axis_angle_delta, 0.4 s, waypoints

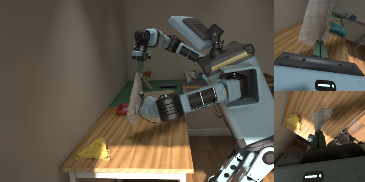R 517 -111 1194, 11 2 -99, -66 -74 -9, 2. L 508 -55 982, 25 -93 -27, -97 -26 0, 2. Base. Camera 331 1433 1430, 13 -97 -22, -99 -12 -6

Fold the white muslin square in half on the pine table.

right position: -0.4 -1.3 -0.8; rotation: -0.09 0.02 1.00 16.0; gripper: 0.0
left position: -0.5 1.3 0.9; rotation: 0.96 0.22 -0.17 7.9; gripper: 0.0
base: 0.0 0.0 0.0
